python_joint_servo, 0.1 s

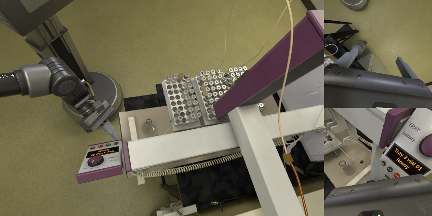R joints 106 34 -123 114 -58 -52 -31, 647 -277 1145, 81 -13 -58, 9 -94 34, 0. L joints -33 137 20 84 -71 40 113, 497 538 1287, 0 0 -100, 0 100 0, 110. Torso joints 884. Camera 794 -339 1769, -10 37 -92, 83 54 12
right.servo_j([1.854, 0.594, -2.143, 1.989, -1.010, -0.900, -0.543])
right.gripper.move(0.000)
left.servo_j([-0.570, 2.390, 0.346, 1.466, -1.243, 0.701, 1.968])
left.gripper.move(0.110)
torso.move(0.884)

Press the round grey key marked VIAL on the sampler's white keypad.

right.servo_j([1.834, 0.619, -2.147, 1.961, -0.936, -0.905, -0.631])
left.servo_j([-0.569, 2.387, 0.344, 1.466, -1.242, 0.700, 1.965])
